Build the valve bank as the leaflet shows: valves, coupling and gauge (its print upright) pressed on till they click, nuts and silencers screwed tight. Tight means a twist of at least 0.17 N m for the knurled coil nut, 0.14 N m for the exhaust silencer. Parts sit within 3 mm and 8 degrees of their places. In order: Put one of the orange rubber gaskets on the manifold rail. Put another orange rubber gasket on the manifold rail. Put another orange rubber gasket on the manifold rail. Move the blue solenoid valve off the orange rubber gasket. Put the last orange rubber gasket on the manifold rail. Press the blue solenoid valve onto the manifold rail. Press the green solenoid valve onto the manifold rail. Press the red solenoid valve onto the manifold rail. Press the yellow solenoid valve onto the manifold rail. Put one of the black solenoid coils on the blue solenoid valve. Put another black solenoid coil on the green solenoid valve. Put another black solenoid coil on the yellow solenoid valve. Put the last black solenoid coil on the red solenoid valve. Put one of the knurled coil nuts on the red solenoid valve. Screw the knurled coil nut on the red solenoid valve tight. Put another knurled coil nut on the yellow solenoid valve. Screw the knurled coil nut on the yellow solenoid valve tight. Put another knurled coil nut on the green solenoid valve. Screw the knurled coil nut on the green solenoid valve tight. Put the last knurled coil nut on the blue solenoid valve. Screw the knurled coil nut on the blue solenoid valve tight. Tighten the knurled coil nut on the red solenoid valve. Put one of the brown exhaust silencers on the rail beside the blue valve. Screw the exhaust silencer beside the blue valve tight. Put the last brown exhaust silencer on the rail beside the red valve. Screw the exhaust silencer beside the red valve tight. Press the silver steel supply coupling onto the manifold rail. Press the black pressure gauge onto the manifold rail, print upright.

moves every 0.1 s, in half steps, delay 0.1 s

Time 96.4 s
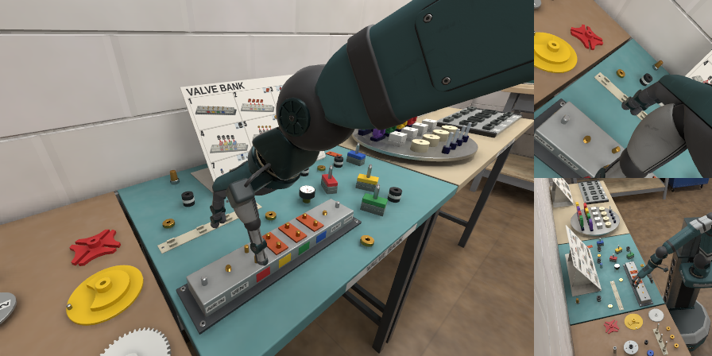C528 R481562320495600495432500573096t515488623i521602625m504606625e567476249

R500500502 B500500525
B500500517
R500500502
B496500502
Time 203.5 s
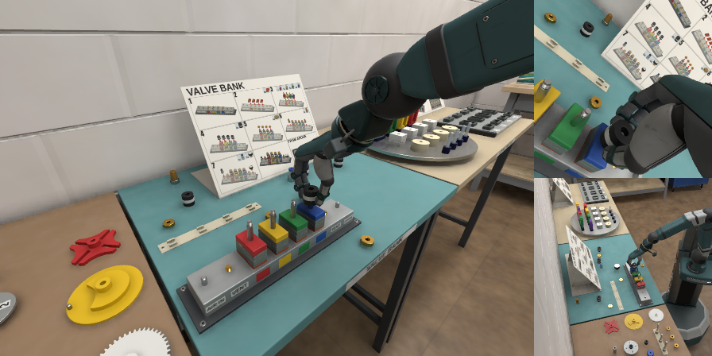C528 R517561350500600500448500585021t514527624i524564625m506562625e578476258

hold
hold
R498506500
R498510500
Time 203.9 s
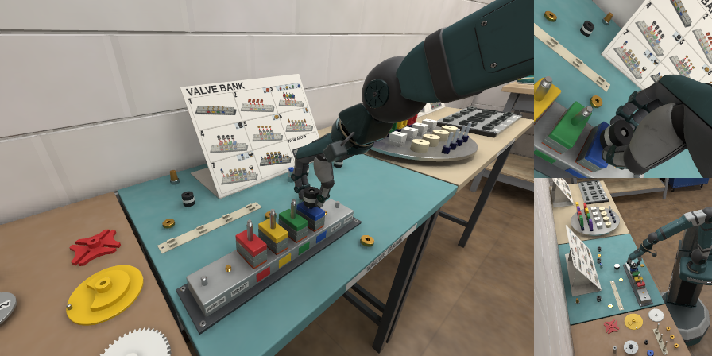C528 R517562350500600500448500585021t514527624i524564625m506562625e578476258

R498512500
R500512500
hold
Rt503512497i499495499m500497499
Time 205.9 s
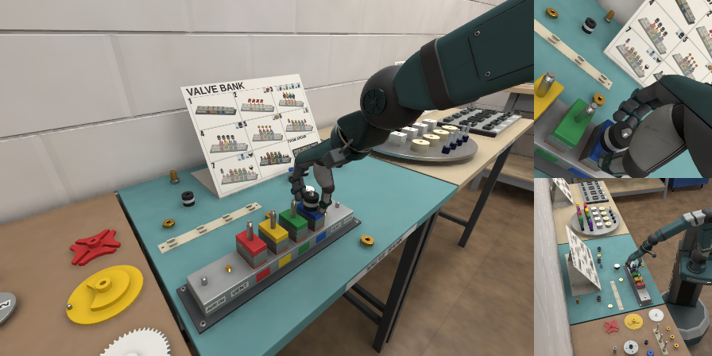C528 R517564350500600500448500585042t515518624i524575626m506576625e577476259

R496466499
R479448498500496500500
R454440497500490500500
R427452495500484500500
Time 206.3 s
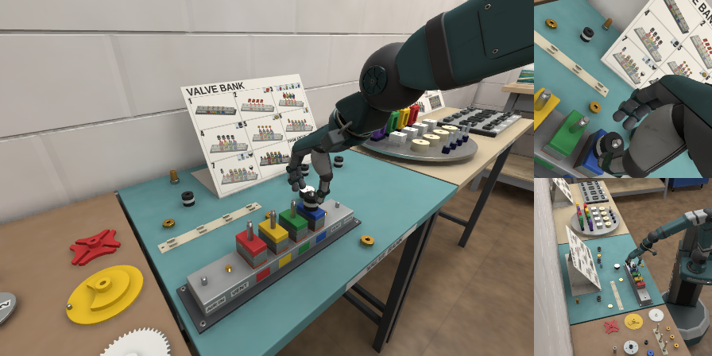C528 R513555350500600500445500584042t515518624i524575626m506576626e578476258

R406470491500480500500
R395488495500480500500
R392496502500482502500
R393500514500486502500
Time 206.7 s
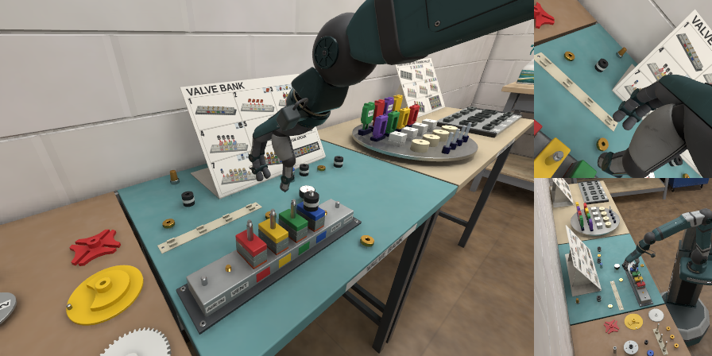C528 R493551350501600501435500576042t515518624i524575626m506576626e570477265

R397502528500490502500
R400502541500492502500
R407502552
R413500561500496502500
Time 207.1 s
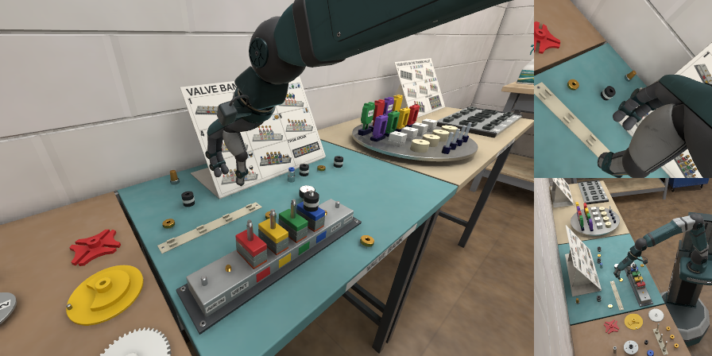C528 R474551358500600500430500572042t515518624i524575626m506576626e557483277

R418502568
R423506571
R423514571
R427528570
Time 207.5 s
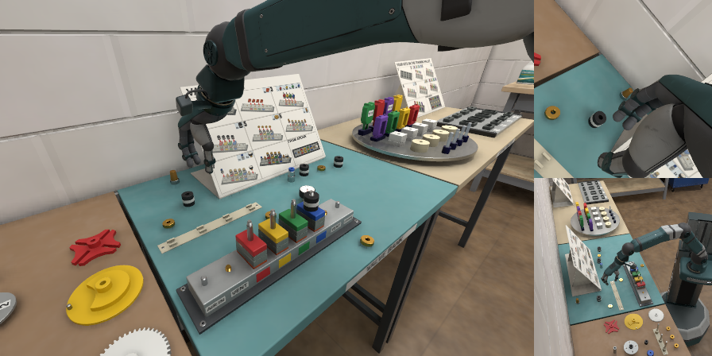C528 R457552372501600500429500571042t515518624i524575626m506576626e542495291

R432546565
R448564554
R465580538
R480576523
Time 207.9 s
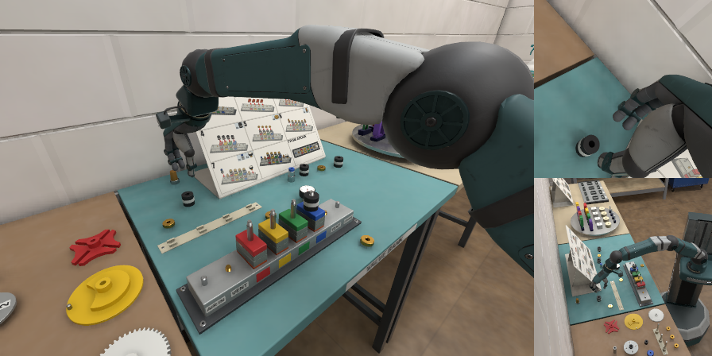C528 R447562382500600500429500571042t515518624i524575626m506576626e533509300

R492558510
R499534504
R502520502
R500510500
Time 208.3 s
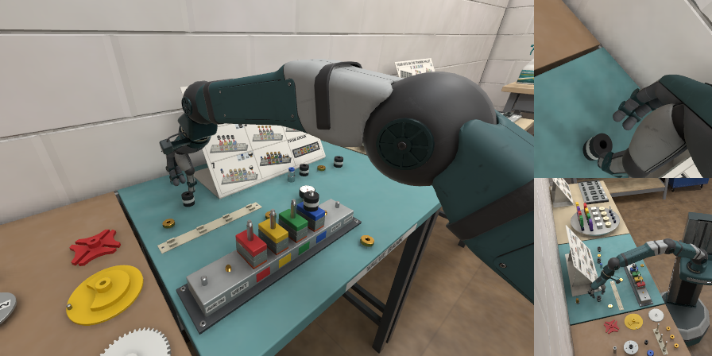C528 R445572384500600500430500571042t515518624i524575626m506576626e531515303

R500506500
hold
hold
R500498498
R499508496
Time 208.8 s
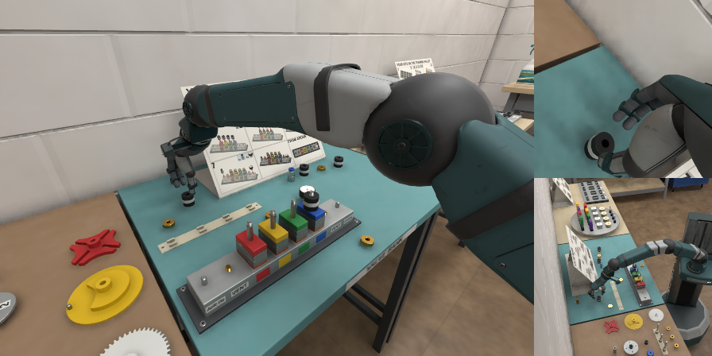C528 R445573384500600501430499571042t515518624i524575626m506576626e531515303

R499524496
R501534496
R502532498
R500520498
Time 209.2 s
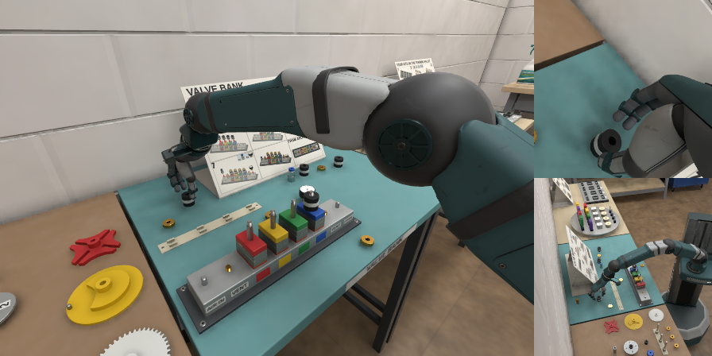C528 R445578384500600500429500571042t515518624i524575626m506576626e530515303

hold
R500502500
hold
R500500500
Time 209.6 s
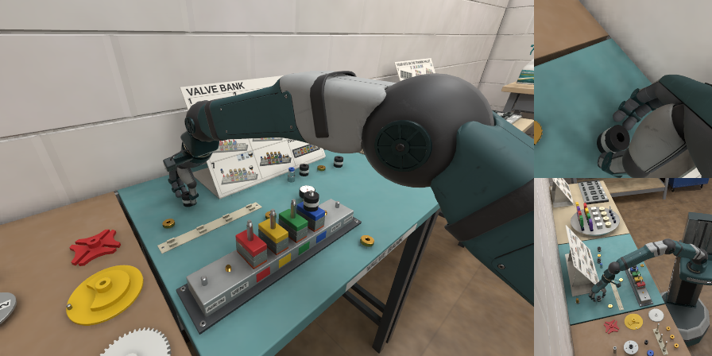C528 R445580383500600500429499571042t515518624i524575626m506576626e530515303

Rt500505500i499493500m500494500
hold
Rt500505500i500493500m500494500
Rt500504500i500493500m500494500
Rt500504500i500493500m500494500
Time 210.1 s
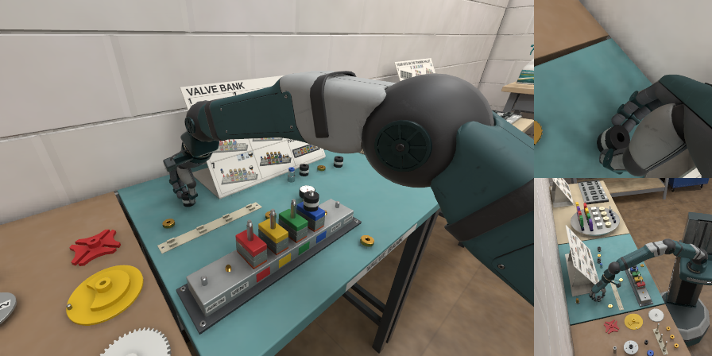C528 R445580383500600500429499571030t515524624i524568626m506569626e530515303

Rt500504500i500493499m500494499
Rt499500500i500497499m500494499
Rt500501499i500497499m500499499
Rt501507498i499496499m500499499
